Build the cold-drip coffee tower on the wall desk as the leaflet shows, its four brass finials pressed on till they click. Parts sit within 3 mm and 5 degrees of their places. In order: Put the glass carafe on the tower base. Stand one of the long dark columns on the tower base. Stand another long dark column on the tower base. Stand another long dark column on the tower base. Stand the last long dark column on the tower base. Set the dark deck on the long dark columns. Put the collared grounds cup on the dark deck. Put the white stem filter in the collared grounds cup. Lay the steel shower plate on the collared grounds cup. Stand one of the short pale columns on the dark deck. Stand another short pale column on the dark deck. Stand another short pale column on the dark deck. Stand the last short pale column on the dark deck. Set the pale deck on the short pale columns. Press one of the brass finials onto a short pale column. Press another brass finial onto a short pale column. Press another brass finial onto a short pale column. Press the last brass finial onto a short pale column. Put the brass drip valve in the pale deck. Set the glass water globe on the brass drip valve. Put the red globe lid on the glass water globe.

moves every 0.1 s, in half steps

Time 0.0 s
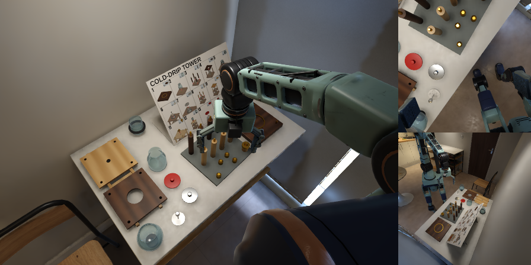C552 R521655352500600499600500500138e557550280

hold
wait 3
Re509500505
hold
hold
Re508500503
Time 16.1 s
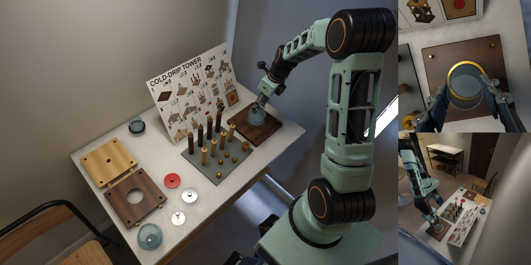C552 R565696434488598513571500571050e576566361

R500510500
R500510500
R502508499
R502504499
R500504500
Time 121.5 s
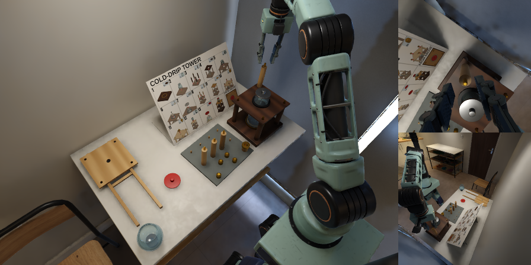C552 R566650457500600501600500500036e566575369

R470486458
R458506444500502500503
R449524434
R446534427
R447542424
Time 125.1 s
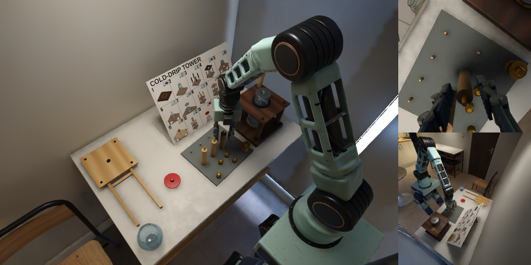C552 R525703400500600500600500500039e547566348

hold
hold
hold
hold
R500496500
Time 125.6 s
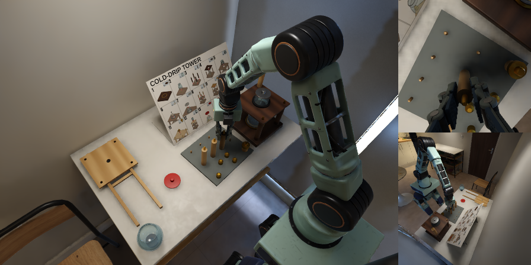C552 R525702401500600500600500500020e547565348

R500488500
R500476500
R500466500
R503460501
R503456507
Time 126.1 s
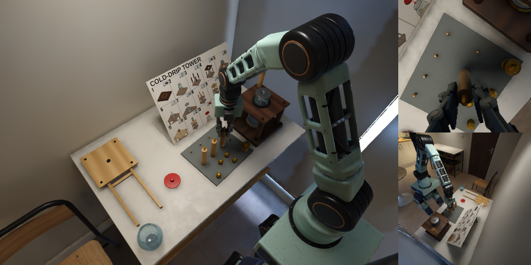C552 R525695401500600500600500500020e549562344

R507448517
R511436528
R517428543
R523420557
R528418569
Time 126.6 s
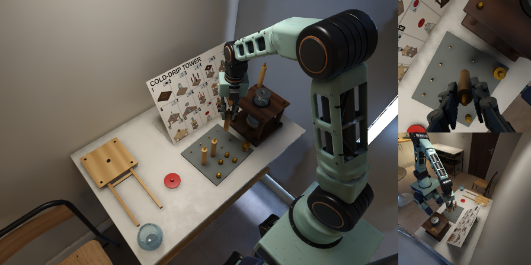C552 R529677410500600500600500500020e555559341

R529422572
R531426576
R534432577
R534444577
R530460574
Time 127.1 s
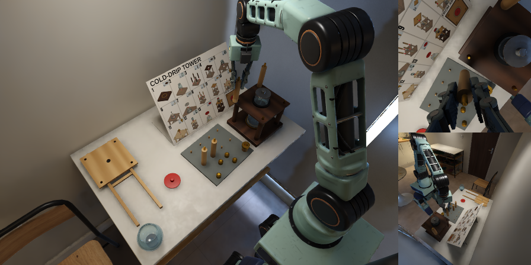C552 R538657431500600500600500500020e558562349

R522486560500500500500
R513512538
R505522517
hold
R500502500
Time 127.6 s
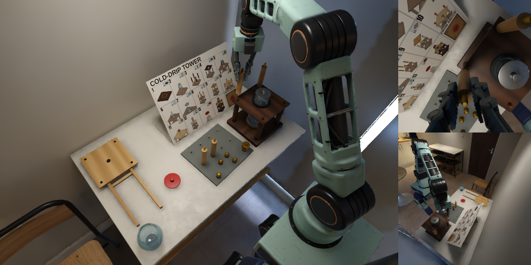C552 R541658440500600499600500500020e557567356

hold
hold
R501502497
R501504493
R500504489
R500506489
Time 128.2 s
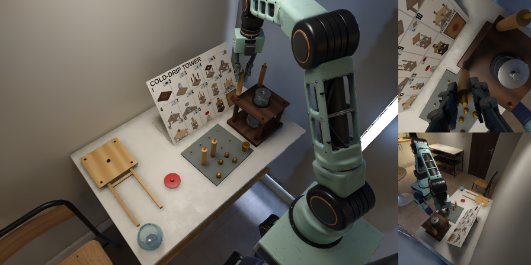C552 R541659439500600500600500500020e557566355

R501506491
R501506491
R501506491
R500506494
R498508496
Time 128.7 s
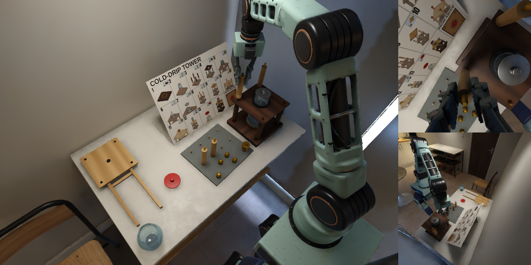C552 R541661436500600500600500500020e557565354

R500510500
R500510500
R500510500
R500510500
R500510500
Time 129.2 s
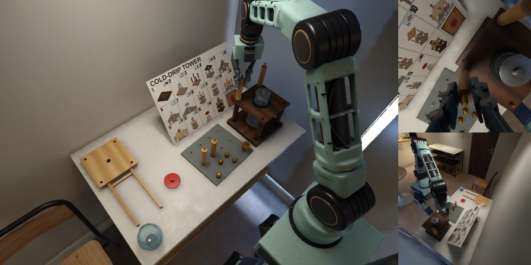C552 R541663436500600500600500500020e557565354

R500510500
R500510500
R500508500
R500506500
R500504500
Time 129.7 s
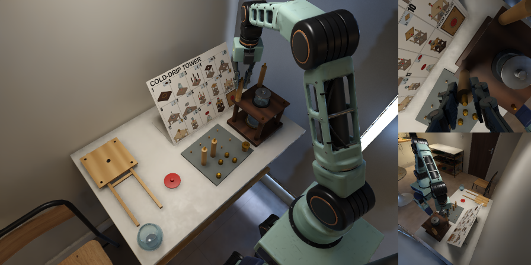C552 R541666436500600500600500500020e557566355

R500504500
R500506500
hold
R500500500
hold
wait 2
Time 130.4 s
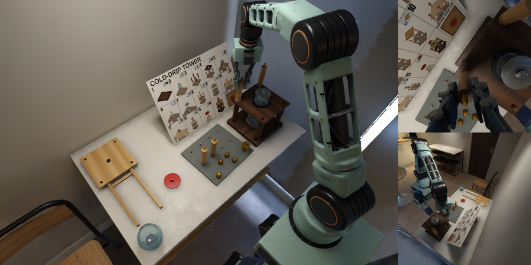C552 R541666436500600500600500500020e557566355

hold
hold
R500500500500500500516
hold
hold
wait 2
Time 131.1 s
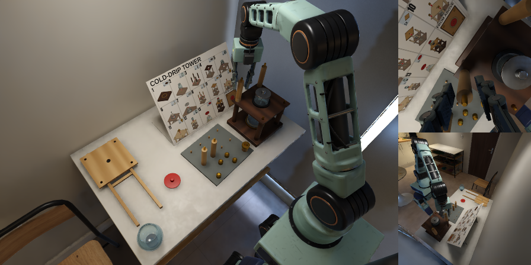C552 R541666436500600500600500500037e557566355

R500490500
R500476500
R500462500
R500454500
R500446500
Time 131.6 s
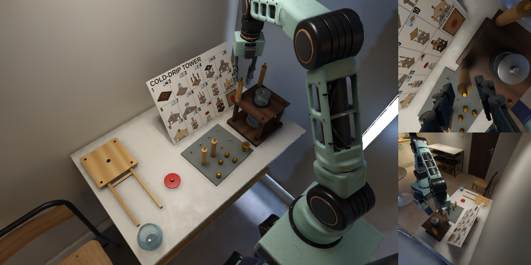C552 R541658436500600500600500500036e558564353

R501448497
R492456486
R483468468
R471496449
R463524435500502500503
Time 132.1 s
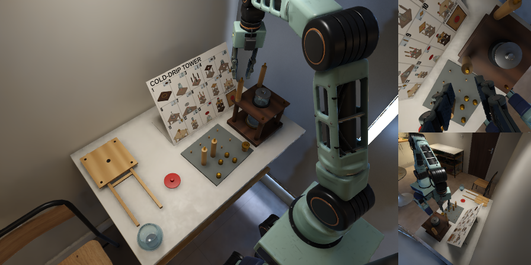C552 R538649430500600500600500500036e559560346

R457546427
R455558421
R456562423
R456566423
R457568427
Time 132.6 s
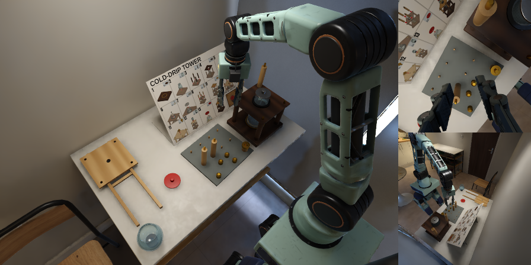C552 R526665409500600500600500499039e558556336

R457570427
R462566433
R468560442
R477548460
R485536474
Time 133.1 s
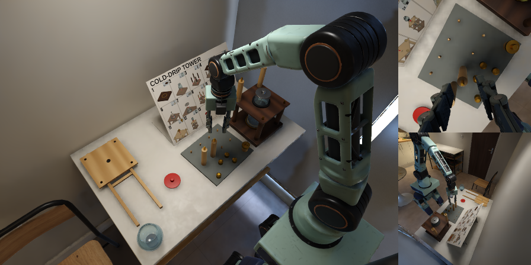C552 R517681393501600500600499499039e553557334

R493520488
R498506496
hold
R500500500
R500502500
R500512500
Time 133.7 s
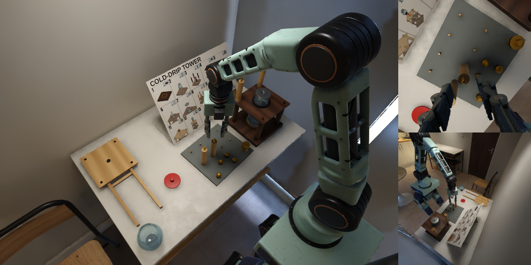C552 R516684391500600500600500499039e552557334

R498524501
R498538501500498500500
R500546500
R500552500501500502500
R498550501
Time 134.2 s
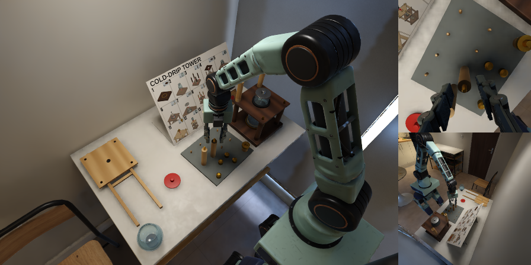C552 R516695391500600500600500500039e548561339

R500542500
R500532500
R500518500
R500508500
R500504500
